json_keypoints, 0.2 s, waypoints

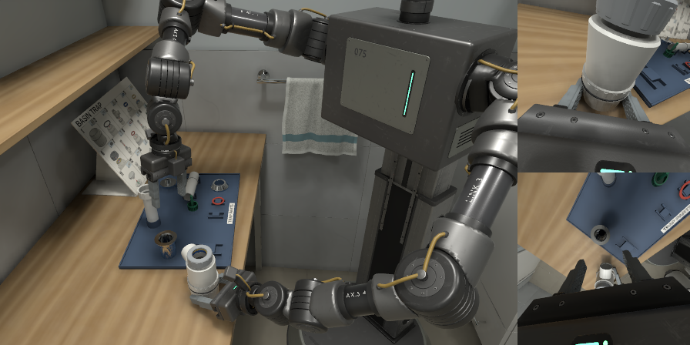R 578 -221 196, 11 1 -99, -96 -25 -11, 66. L 581 -64 18, 36 -86 -36, -92 -39 1, 65. Base. Camera 815 502 729, -48 -69 -54, -81 58 -2
{"right": {"points": [564.8, -221.9, 315.7, 619.2, -209.8, 201.0, 536.0, -231.3, 191.8]}, "left": {"points": [538.0, 39.1, 60.8, 542.0, -80.8, 18.2, 620.3, -48.0, 17.8]}, "base": [0.0, 0.0, 0.000]}

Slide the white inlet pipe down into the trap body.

{"right": {"points": [559.2, -276.1, 316.1, 608.3, -247.3, 201.9, 542.4, -302.4, 192.4]}, "left": {"points": [538.2, 39.0, 60.7, 546.4, -79.1, 18.2, 615.8, -50.1, 17.6]}}
